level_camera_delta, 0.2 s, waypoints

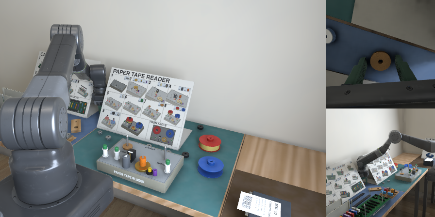R -292 632 1239, 4 100 0, -2 0 -100, 54. Base. Camera 1389, 2 43 90, 100 -4 0

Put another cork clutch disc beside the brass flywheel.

R500499499500500500460 B500500500
